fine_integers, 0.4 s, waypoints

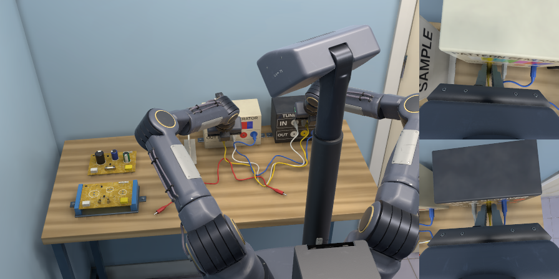R 687 -154 102, 52 0 -86, 0 -100 0, 11. L 687 132 61, 50 0 -86, 0 -100 0, 11. Base. Camera -736 232 1165, 79 -3 -61, -7 -100 -4
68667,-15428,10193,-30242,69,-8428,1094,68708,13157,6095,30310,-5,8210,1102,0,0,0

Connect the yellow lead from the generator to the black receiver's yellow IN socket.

68924,-15484,10186,-30247,70,-8412,2194,68961,13103,6091,30305,-31,8185,2202,-55,2,2
